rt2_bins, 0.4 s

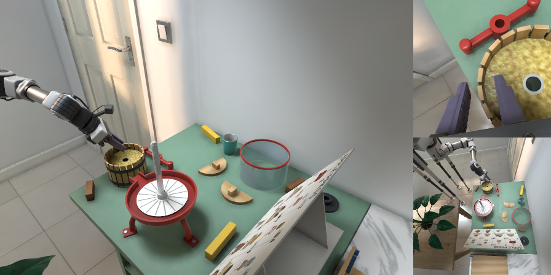R 753 3 93, 57 2 -82, 4 -100 0, 30. Base. Camera 701 -851 646, 34 76 -55, 90 -43 -2

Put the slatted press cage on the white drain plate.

0 128 128 123 128 128 128 185 128 128 128
